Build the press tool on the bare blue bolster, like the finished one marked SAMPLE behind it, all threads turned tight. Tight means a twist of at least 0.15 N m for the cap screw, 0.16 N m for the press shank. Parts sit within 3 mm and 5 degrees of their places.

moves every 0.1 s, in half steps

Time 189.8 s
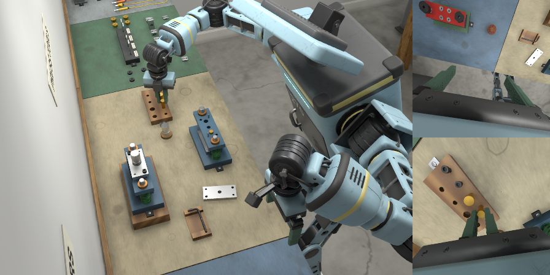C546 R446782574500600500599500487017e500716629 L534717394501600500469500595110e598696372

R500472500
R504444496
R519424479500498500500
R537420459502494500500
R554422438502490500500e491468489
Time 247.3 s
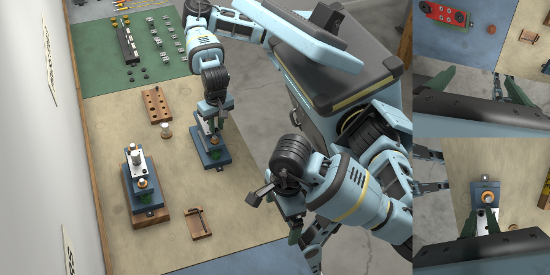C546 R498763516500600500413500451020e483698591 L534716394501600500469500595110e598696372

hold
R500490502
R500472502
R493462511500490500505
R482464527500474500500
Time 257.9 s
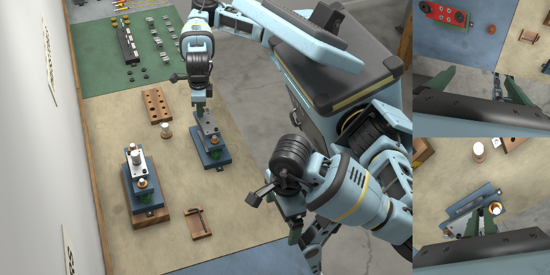C546 R484762535499600500512501599012e489706612 L534716394501600500469500595110e598696372

R500502500500612500500
R500502500498612498500
R500502500498612500500e502492504
R500502500500612500500
R500502500500610500500
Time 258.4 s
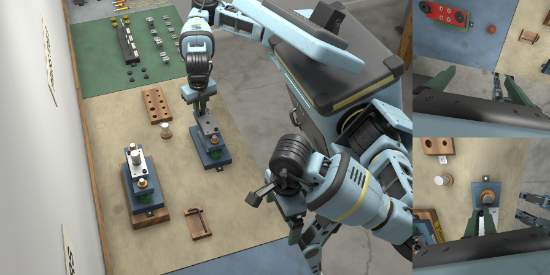C546 R484762535499600500592501539012e489705612 L534716394501600500469500595110e598695372

R500502500498610500500
R500502502498612500500e502494502
R500502502498612500500
R500502500500612500500
R500502500500610498500e500492500
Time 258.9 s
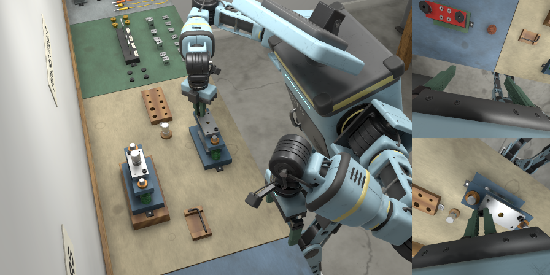C546 R484763535499600500580500441012e489704612 L534717394501600500469500595110e598696372

R500502500498610498500
R500500500500612500500
R500500500500612500500
R500500500498610500500e502492502
R500500500498612500500
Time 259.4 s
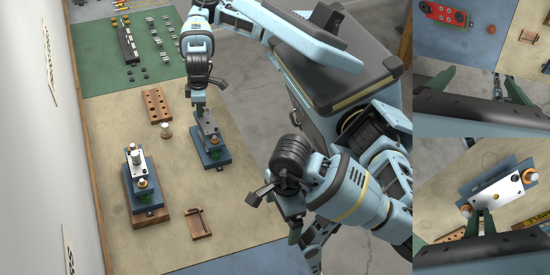C546 R484763535499600499490499401012e489703612 L534717394501600500469500595110e598696372

R500500500500610500500
R500500500498610500500
R500500500498612500500e502492500
R500500500498612498500
R500500500500604500500
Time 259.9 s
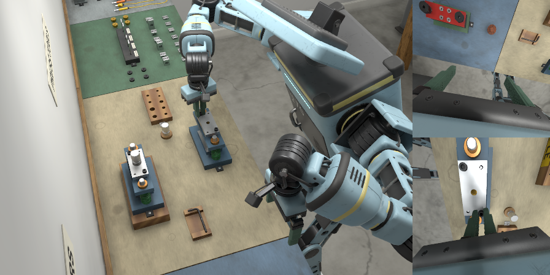C546 R484763535500600499409499458012e490701612 L534716394501600500469500595110e598696372

R500500500500564500500
R500500500500524500500
hold
hold
R500500500500500500510
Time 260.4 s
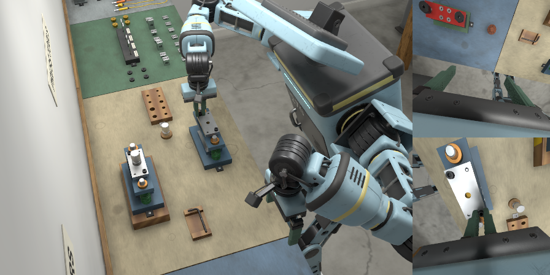C546 R484763535499600500403499477013e490701612 L534716394501600500469500595110e598696372

R500500500500500500508
hold
hold
R500500500500496500500
R500500500500484500500
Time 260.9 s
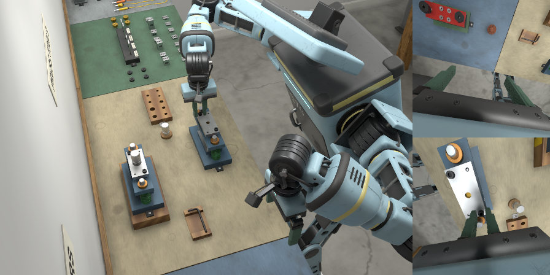C546 R484763535499600500403499474020e490701612 L534716394501600500469500595110e598696372

R500498500500466500500e500498498
R500498500500434500500
R502500500500406500500
R500500500500396500500e500504498
R500500500502392500500
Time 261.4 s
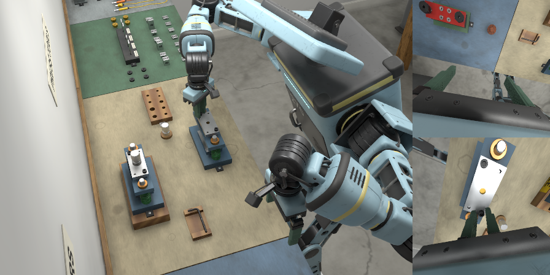C546 R484762535500600499446499416020e490702612 L534716394501600500469500595110e598696372

R500500500502392500500
R500502500500392500500e500502500
R500500500500392500500
R500500500500390500500
R500500500500390500500
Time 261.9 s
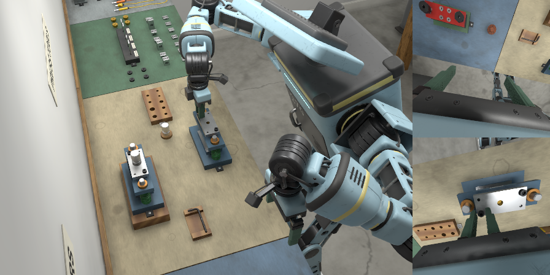C546 R484763535500600500544500410020e489703612 L534717394501600500469500595110e598696372

R500500500500392502500e500502500
R500500500500392502500
R500500500500392500500
R500500500502392500500e500500502
R500500500502390500500
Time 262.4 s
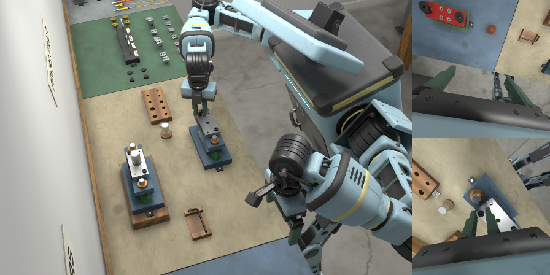C546 R484762535499600500600501490020e489705612 L534716394501600500469500595110e598696372

R500500500500392500500
R500502500500392500500
R500500500500392500500e500500500
R500500500500392500500
R500500500500390500500
